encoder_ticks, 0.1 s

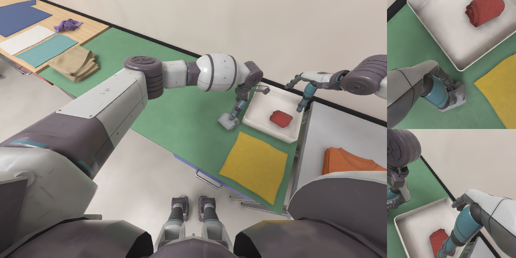R joints 17 95 -27 122 56 -41 47, 535 -482 1025, 0 0 -100, 100 1 0, 119, tips 21 -14 152, 30 128 154, 6 130 155. L joints 80 -2 -96 72 78 -85 43, 520 -228 865, -59 39 -70, -59 39 71, 9, tips 21 -43 154, 30 -72 155, 5 -73 155. Torso joints 554. Base. Head 0 63. Camera 110 0 1514, 45 0 -89, 0 -100 0
2244,3127,1745,3432,2681,1577,2587,119,21,-14,152,30,128,154,6,130,155,2960,2026,951,2866,2937,1082,2533,9,21,-43,154,30,-72,155,5,-73,155,554,0,0,2048,2049,2764

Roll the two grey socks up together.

2244,3127,1744,3432,2681,1578,2587,119,21,-13,152,30,129,154,6,129,155,2943,2002,971,2801,2944,1055,2506,5,21,-45,154,30,-70,154,5,-72,154,554,0,0,2048,2048,2764
